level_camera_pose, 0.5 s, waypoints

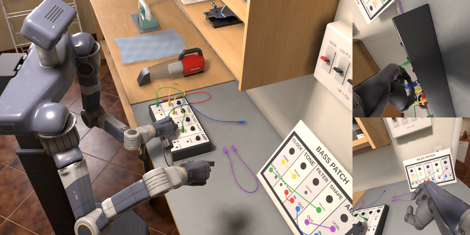R 38 931 804, 1 62 78, 100 0 -2, 9, tips 17 30 106, 18 64 108, 6 44 75, -10 40 66, -21 39 60. L -73 1120 1206, 12 31 94, -99 4 11, 0, tips 18 -35 106, 19 -55 107, 7 -45 62, -10 -44 55, -22 -43 50. Base. Camera 2053, -2 67 74, 100 3 0
R510733451501562578600500498009t500500500i500500500m500500500r500500500l500500500 L482780552512531594401504511000t500500500i500500500m500500500r500500500l500500500 B500500500

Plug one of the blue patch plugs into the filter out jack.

L482781552512531594401504511000t503478487i505520486r500501501l501501501
